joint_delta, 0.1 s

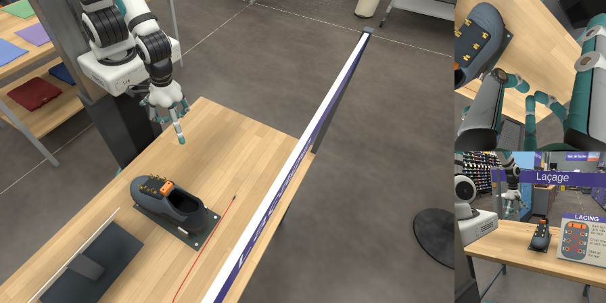R joints 9 0 139 0 41 -92, 392 -51 252, 0 0 -100, 12 99 0, 14, tips 0 -16 133, 112 -37 130, 8 12 133, -8 12 133, -112 -37 130. Torso joints 763. Base. Camera 915 -379 849, -39 46 -80, 76 65 0

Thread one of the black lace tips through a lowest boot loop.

R482544463499501698501t500500500i500500500m500500500r500500500l500500500 B500500500
